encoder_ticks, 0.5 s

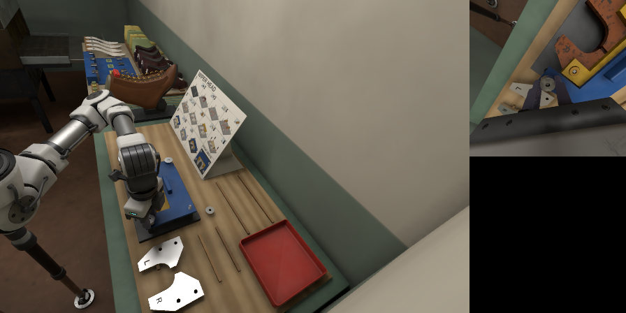R joints -59 97 69 139 70 97 130, 528 -62 87, 1 0 -100, 54 84 0, 27. Torso joints 572. Base. Camera 533 -443 649, 39 65 -65, 91 -40 15
1378,3156,2835,3633,2839,3156,3524,27,572,0,0,2048

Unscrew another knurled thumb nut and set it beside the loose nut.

1344,3248,2866,3631,2803,3065,2997,0,572,0,0,2048
